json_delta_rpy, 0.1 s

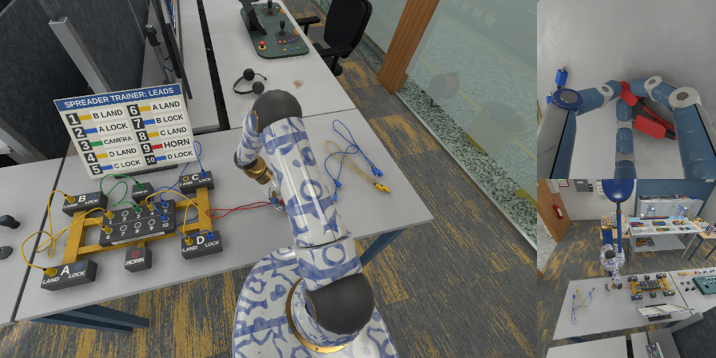R 415 -55 816, -40 -58 -71, 40 59 -70, 13, tips 0 -14 147, 14 5 146, -13 4 147. Base. Camera 11 135 1585, 56 -13 -81, -23 -97 0

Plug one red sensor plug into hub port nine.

{"arm": {"grip": 0.08, "thumb": {"thumb_x": 0.0, "thumb_y": 1.4, "thumb_z": 0.3}}}
